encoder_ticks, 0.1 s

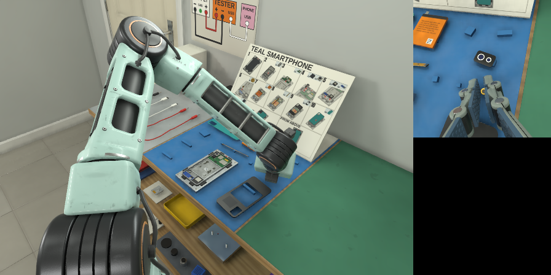R joints -21 67 -60 121 -53 -60 -113, 559 -200 29, 62 -4 -79, -6 -100 0, 8. Torso joints 405. Base. Camera -120 -171 647, 77 21 -60, 26 -96 0
1808,2805,1366,3420,1449,1362,765,8,405,0,0,2048

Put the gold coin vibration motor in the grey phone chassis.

1801,2793,1359,3427,1439,1365,769,6,405,0,0,2048
